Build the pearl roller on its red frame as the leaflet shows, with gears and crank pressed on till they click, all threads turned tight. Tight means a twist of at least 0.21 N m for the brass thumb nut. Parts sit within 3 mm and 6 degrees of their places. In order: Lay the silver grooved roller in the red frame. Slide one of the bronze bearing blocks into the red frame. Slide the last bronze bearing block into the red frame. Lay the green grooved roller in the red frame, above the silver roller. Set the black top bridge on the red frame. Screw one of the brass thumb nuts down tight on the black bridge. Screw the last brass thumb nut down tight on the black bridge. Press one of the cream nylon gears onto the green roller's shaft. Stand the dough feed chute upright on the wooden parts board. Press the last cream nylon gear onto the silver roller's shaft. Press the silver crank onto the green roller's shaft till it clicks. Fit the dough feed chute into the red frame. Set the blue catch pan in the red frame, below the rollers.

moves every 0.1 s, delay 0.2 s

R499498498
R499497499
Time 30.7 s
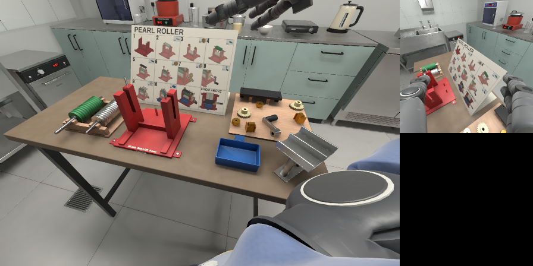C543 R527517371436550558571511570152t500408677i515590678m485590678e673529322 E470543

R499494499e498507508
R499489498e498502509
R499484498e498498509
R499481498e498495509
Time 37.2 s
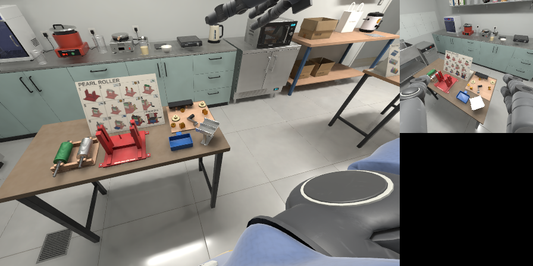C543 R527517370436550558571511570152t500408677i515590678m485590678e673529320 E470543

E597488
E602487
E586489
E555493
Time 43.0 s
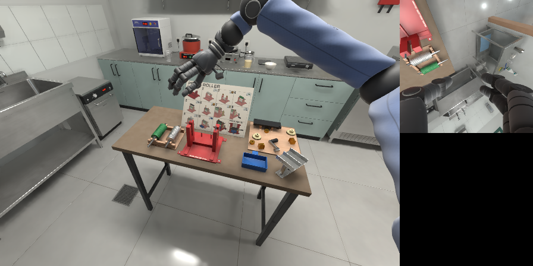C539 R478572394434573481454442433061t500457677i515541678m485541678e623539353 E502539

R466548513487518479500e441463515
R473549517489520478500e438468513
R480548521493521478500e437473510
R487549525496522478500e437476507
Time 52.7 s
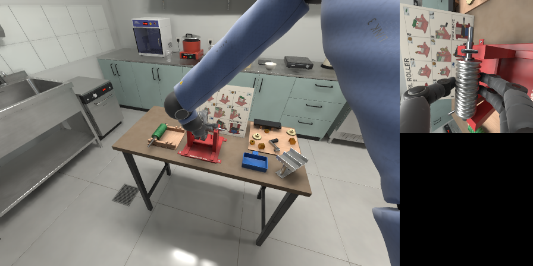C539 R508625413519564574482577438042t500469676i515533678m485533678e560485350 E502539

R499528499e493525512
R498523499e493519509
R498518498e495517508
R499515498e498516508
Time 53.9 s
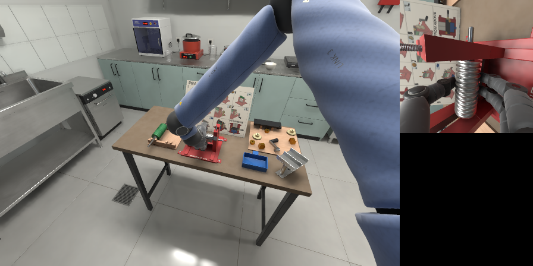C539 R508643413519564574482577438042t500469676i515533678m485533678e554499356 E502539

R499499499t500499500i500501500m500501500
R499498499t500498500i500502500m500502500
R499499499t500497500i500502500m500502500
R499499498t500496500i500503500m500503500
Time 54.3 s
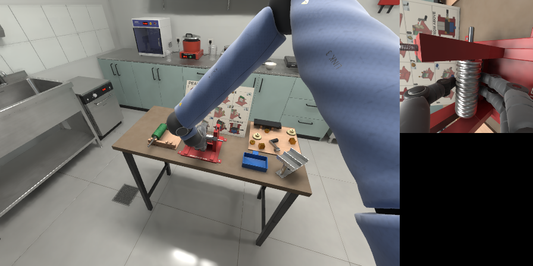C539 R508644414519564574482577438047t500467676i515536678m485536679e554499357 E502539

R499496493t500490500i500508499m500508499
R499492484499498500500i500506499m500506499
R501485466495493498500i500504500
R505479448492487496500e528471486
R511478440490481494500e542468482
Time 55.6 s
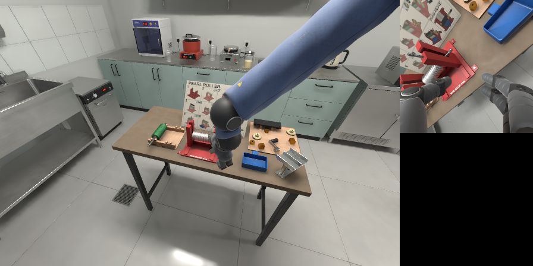C539 R526634373498585553552547428063t500457676i515543678m485543678e605482339 E502539

R536499504496476485500
R537499510497477485500
R539499514499477484500e546520484
R540499521501477484500e547524484
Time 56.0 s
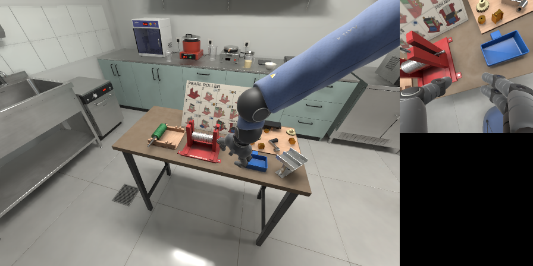C539 R542634374499589546583526450063t500457676i515543678m485542678e624483330 E502539

R543500527502477484500
R545498534504476484500
R547498538505476484500e538516477
R547499543506477485500e538518476
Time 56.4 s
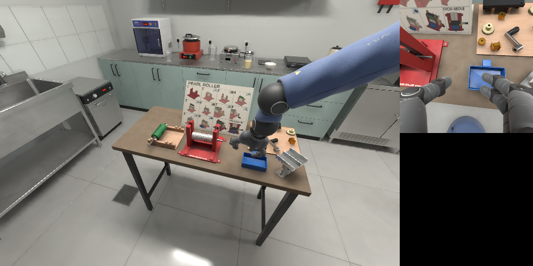C539 R561634384503588547599505484063t500457676i515543678m485542678e642491322 E502539

R546500545507478487500e538523476
R536507536506483490500e538536482
R522514523505490494500e535548490
R510512512504495497500e525541494
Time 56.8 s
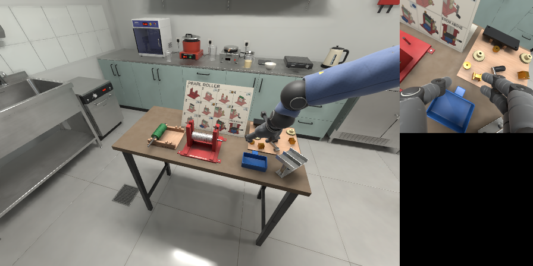C539 R581635404503583555597485517063t500457676i515543678m485542678e658501313 E502539

R501504504e514524496
Re508513497
hold
hold
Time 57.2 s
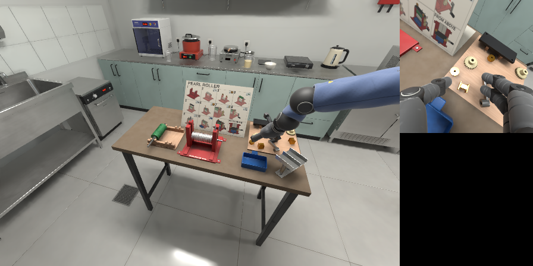C539 R585640409503581559595480523063t500457676i515543678m485542678e664512311 E502539

hold
R502506500t500503500i500497500m500497500e508517498
R503513500t500504500i500495500m500495500e513531498
R503518500i500495500e513536499
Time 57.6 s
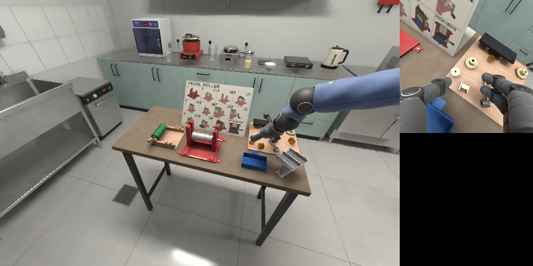C539 R585640409503581559595480523063t500457676i515542678m485542678e666515311 E502539

R500519499t500504500i500495500m500495500e511533499
R499517499t500504500i500495500m500495500e510531498
R498513499t500504500e509531498
R498509499t500506499i500495499m500496499e506520498
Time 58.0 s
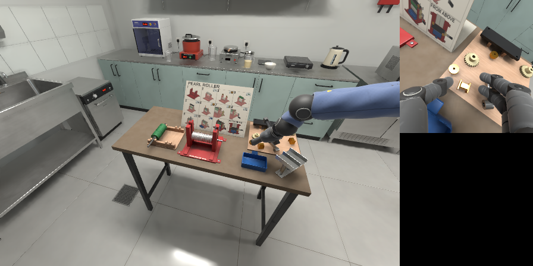C539 R586648409503581559595480523053t500461676i515537678m485537678e669528311 E502539

R499506499t500502500i500499500m500499500e503511499
R499501499t500505499i500495499m500495499
Rt500499501i500501501m500500501
hold
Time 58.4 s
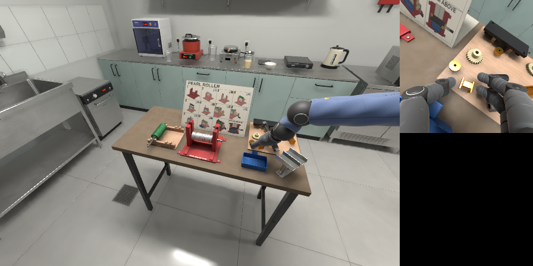C539 R586653409503581559595480523044t500466676i515533678m485533677e671533311 E502539

R499499499
Rt500511500i500508500m500489500
Rt500512500m500482495
Rm500482495
Rm500482493
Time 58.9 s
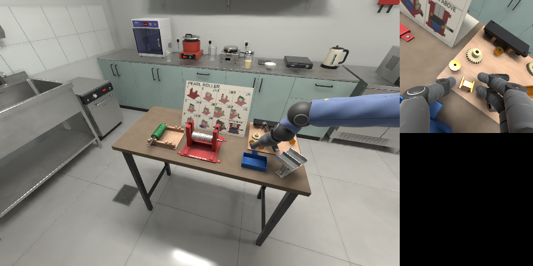C539 R586653409503581559595480523039t500471677i515537678m485528678e671533311 E502539

Rt500505500m500483493
Rt500508499m500483493
Rt500513497m500483492
Rt500517495m500483492
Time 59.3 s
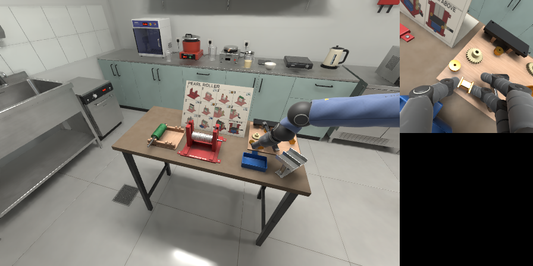C539 R586653409503581559595480523033t500473678i515540678m485517675e671533311 E502539

Rt500520493
Rt500522491
hold
hold
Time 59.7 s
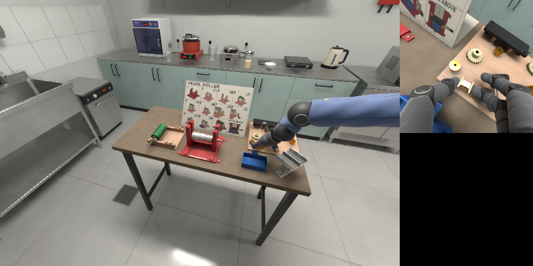C539 R586653409503581559595480523031t500476678i515541678m485519675e671533311 E502539

hold
hold
hold
R498497499
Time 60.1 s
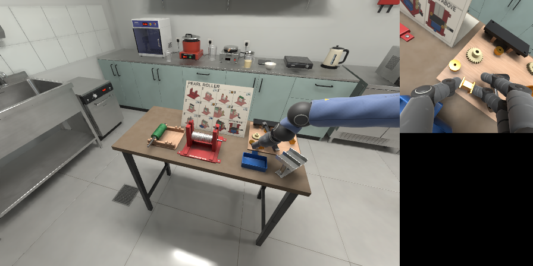C539 R586653409503581559595480523030t500478676i515541678m485521675e671533311 E502539

hold
R499497499
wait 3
R493487499
R485475499500501500500
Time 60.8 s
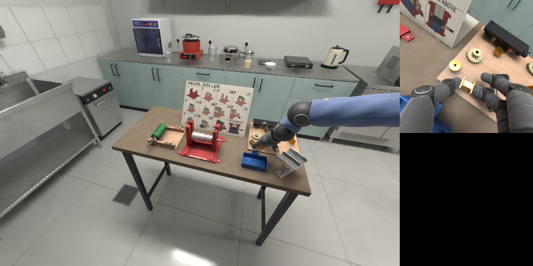C539 R586653409503581559595480523030t500478676i515541678m485521675e671533311 E502539

R473461499500503500500
R463452499500504499500e470466525
R456455500499505499500e461463531
R452462500499506500500e455467534
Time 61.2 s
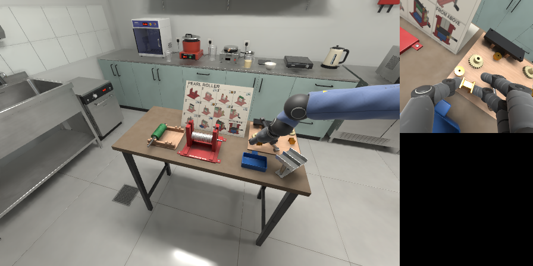C539 R578641409504581559596480521030t500479676i515541678m485521675e663523317 E502539

R451468499500506500500e453470533
R452469499500505499500e452471530
R453470499500505499500e451473527
R452468500500505500500e450473523
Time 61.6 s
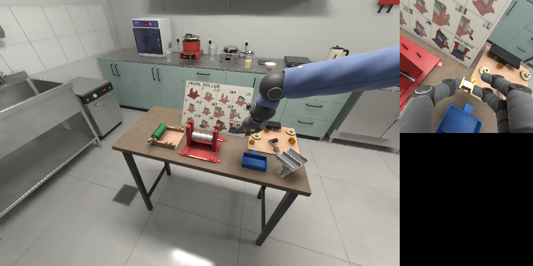C539 R559625409508581558597480513030t500479676i515541678m485521675e643509331 E502539

R452469499500505500500e450475520
R452470499500505499500e448474517
R455472499500504499500e442460508
R460475499500504500500e442449497
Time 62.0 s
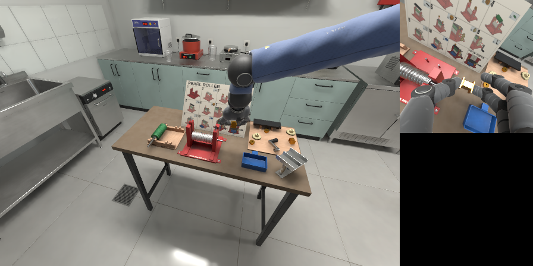C539 R539612409513581558598480505030t500479676i515541678m485521675e619496340 E502539

R472489499500503500500e458468498
R483503499500502500500e477494505
R493506500
R498503500
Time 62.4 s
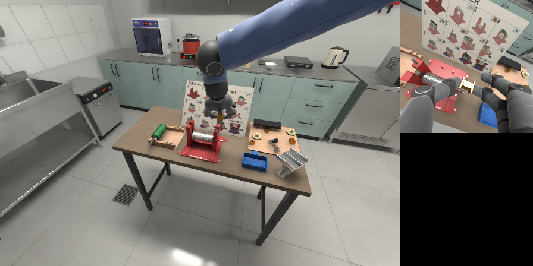C539 R524606409517581557598480500030t500479676i515541678m485521675e600481341 E502539

hold
hold
hold
hold
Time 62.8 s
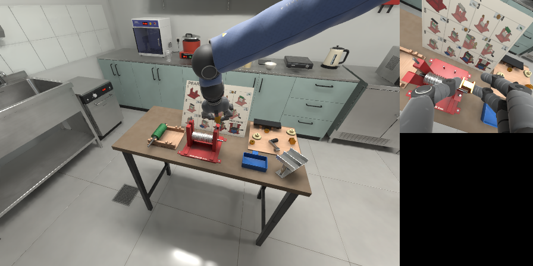C539 R523607409517581556598480500030t500479676i515541678m485521675e598482341 E502539

hold
hold
hold
hold
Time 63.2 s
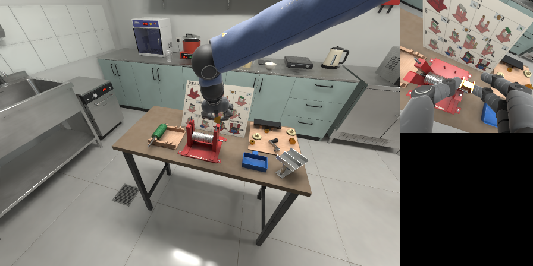C539 R523607409517581557598480500030t500479676i515541678m485521675e599482341 E502539

R499499498
hold
hold
hold
R494505500498498493500
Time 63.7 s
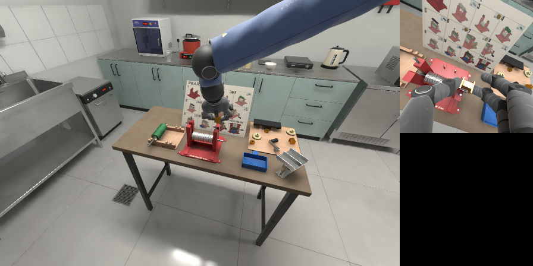C539 R523608409517581557598480500030t500479676i515541678m485521675e599482341 E502539

R490512500496497487500
R488515500495496484500e443495511
R491513500495497485500e441489504
R495510499497498491500e462496503
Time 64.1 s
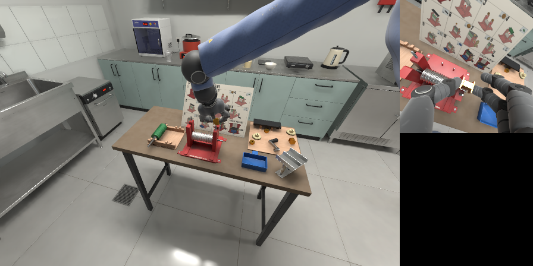C539 R521613409527580553594465505030t500479676i515541678m485521675e583481345 E502539

R499509498e487505504
R502506499
R501503499
R501501498
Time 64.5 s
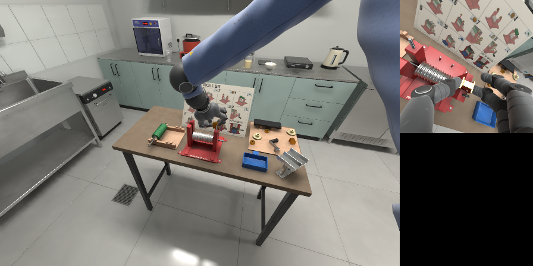C539 R521617409532579552590458508030t500479676i515541678m485521675e574480346 E502539

R501500497
R501499497501500500500
R502499498501500502500
R503502498502500508500
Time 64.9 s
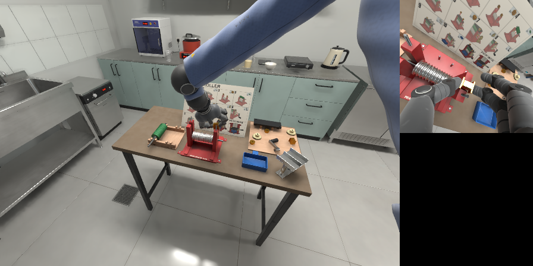C539 R522618409532579552590458508030t500479676i515541678m485521675e574480346 E502539

R504503497504500513500e550517502
R503501498503500510500e541516502
R501500499501500504500
Rt500499500
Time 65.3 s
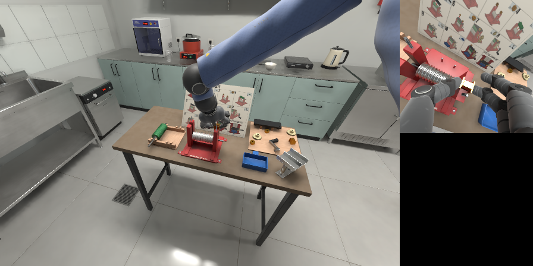C539 R522620409521581555595471506030t500479676i515541678m485521675e588485346 E502539

hold
R499499498501500501500
R500501498502500506500t500504499
R500505498503500510500t500509498
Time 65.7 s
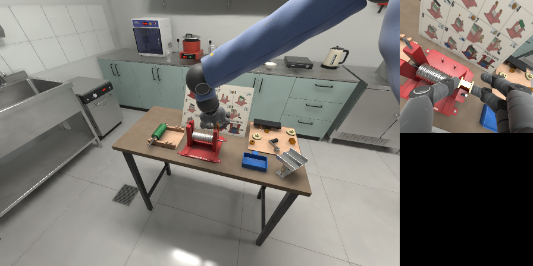C539 R523620409521580556596472506033t500474677i515541678m485518674e590485346 E502539

R500514498502500508500t500513498
R498521498
R497521499
R497517499t500505497
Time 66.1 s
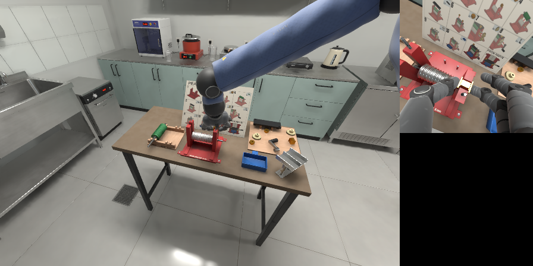C539 R523626409513581558598481505032t500475678i515541678m485518674e597491347 E502539

R498512499t500506496
R498507499t500507495
R498503499t500510494
Rt500513494
